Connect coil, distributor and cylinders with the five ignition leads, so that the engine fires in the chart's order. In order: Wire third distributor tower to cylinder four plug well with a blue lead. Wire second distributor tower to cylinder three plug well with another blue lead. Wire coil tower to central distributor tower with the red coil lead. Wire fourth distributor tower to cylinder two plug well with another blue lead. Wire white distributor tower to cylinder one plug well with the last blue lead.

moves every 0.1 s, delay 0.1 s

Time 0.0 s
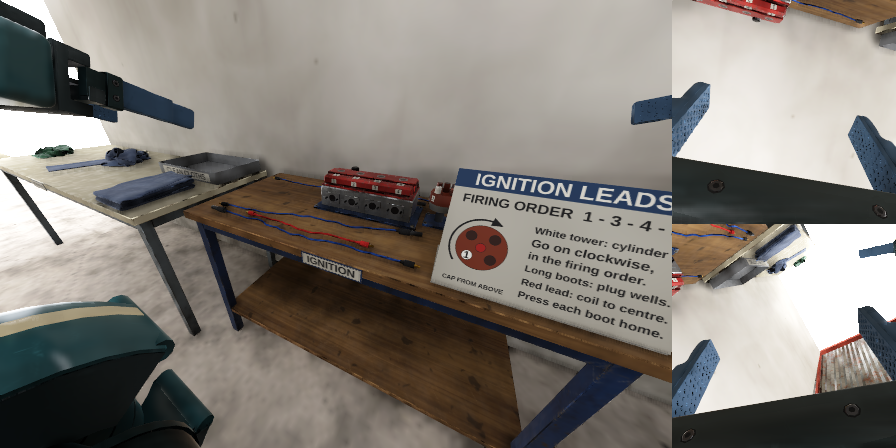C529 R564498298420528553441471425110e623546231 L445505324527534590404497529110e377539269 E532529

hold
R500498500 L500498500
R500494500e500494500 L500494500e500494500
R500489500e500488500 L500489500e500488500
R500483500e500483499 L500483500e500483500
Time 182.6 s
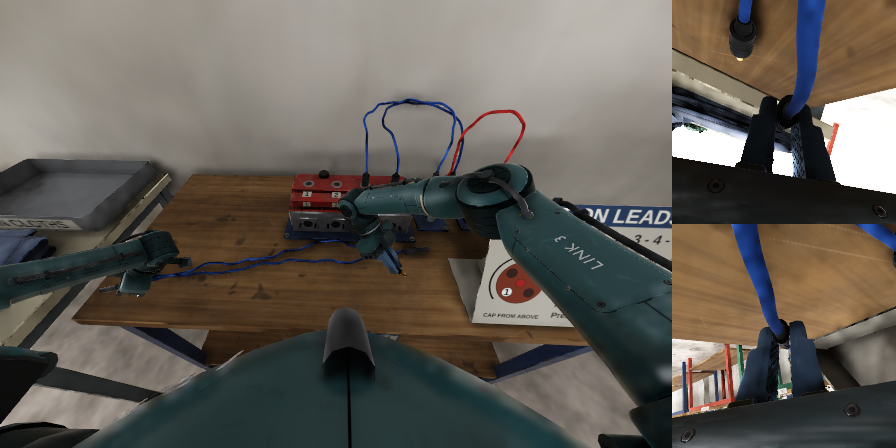C546 R541628332551576461561500579011e561545309 L367628320426568500522524406013e372554262 E502547

R505465512507501510500 L523467513519501498500e495487493
R509469513507500510500 L526471514519501497500e497493495
R510475512507500511500 L528476515518502495500e498495497
R512478511508500510500 L530478517517502493500
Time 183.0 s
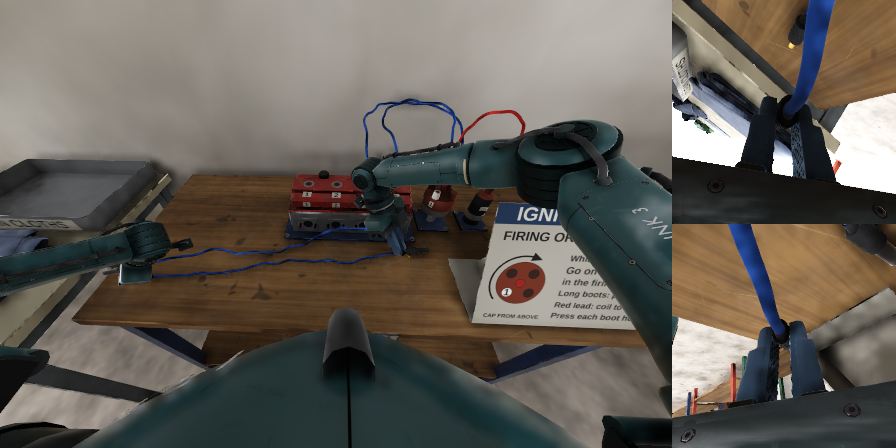C546 R543614337539587470561500579011e574533308 L377615325429567521522549416013e370550260 E502547

R515477512508500510500 L534479518517502491500
R518476513508500510500 L538479519517501490500
R520476514508500511500e533483485 L541479520516501489500
R522476515507500511500 L542479521515501488500
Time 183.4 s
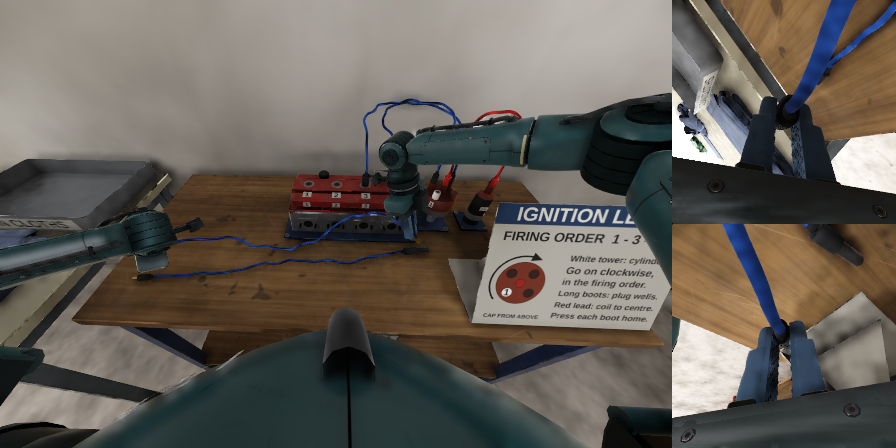C546 R549604342525595481561499579011e588526303 L392605333439569539528565430013e371551263 E502547

R523476515507500511500 L543480521514502487500
R523477515508500510500 L543481521513501486500
R523478516509500510500 L544481521512501485500
R524479516508500511500 L544483521511501484500
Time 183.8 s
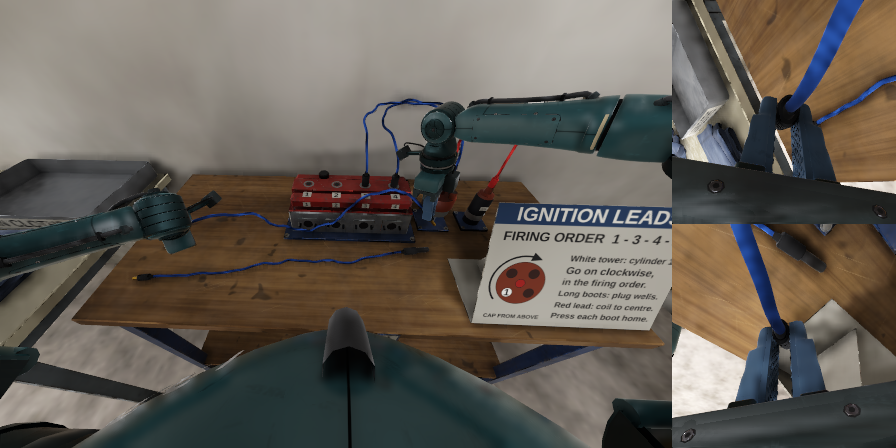C546 R559594349510599493561500579011e601523295 L411597341453570554541571443013e375553270 E502547

R524481516508500511500 L545484521510501483500
R524483516509500511500 L546485520508501482500e514505521
R524484516509500511500 L546487520507501482500e514503521
R525485516509500511500 L546488520506501482500
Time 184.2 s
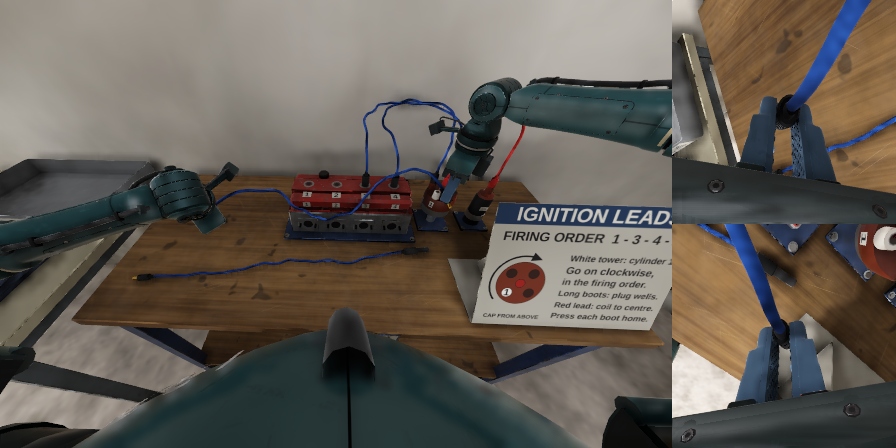C546 R569586356493600505561500579011e611524287 L430590350472572564558565452013e381555279 E502547

R524487516508500511500 L546489520504500481500
R525490516508500511500e513505487 L546491520503500481500
R524491516509500511500e512505487 L547492520502500481500
R524492516509500511500 L547493519500500481500
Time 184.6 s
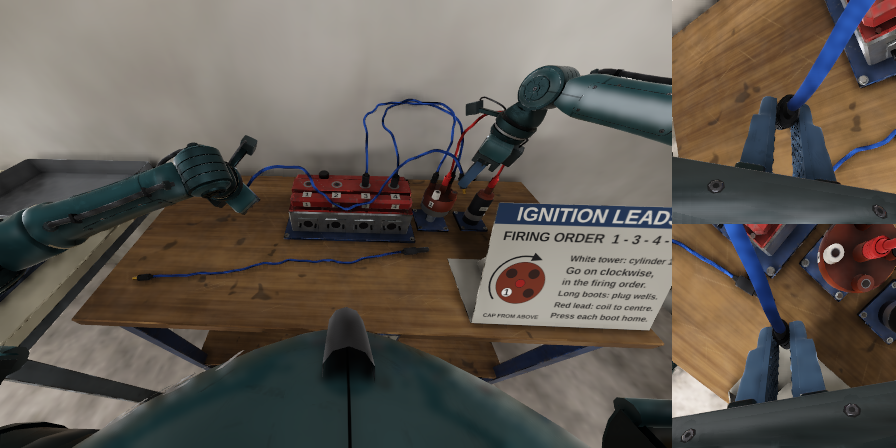C546 R580580362477596517561500579011e616526281 L450586358492573567574550455013e390559289 E502547

R523494516509500512500 L547494519499500481500
R520496515509500512500 L546495519497500481500
R517497514509500511500 L544496518496500481500
R514499513509500511500 L539497518495500482500
